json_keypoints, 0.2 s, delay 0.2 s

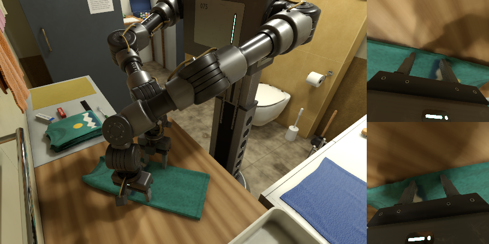R 503 54 902, 9 5 -99, -47 89 0, 62. L 629 122 903, -9 -4 -99, 47 -88 -1, 62. Base. Camera 799 502 1513, -56 -56 -62, -71 70 0
{"right": {"points": [492.0, 48.0, 1021.6, 522.2, 17.7, 902.2, 483.9, 90.5, 902.3]}, "left": {"points": [640.3, 127.0, 1022.2, 648.1, 85.6, 902.6, 609.9, 158.1, 903.1]}, "base": [0.0, 0.0, 0.000]}

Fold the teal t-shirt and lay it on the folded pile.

{"right": {"points": [491.9, 48.1, 1018.8, 519.9, 22.2, 899.5, 486.3, 86.1, 899.6]}, "left": {"points": [640.7, 127.4, 1019.2, 645.9, 90.1, 899.7, 612.4, 153.7, 900.0]}, "base": [0.2, 0.0, 0.000]}
